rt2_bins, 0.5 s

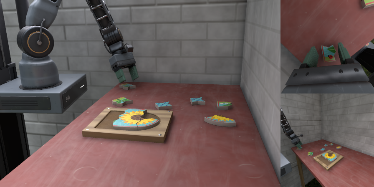R 380 144 909, 37 -32 -87, -67 -74 -1, 58. Camera 563 -967 1176, -12 95 -29, 99 11 -3

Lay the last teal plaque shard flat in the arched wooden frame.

0 128 127 122 128 128 128 96
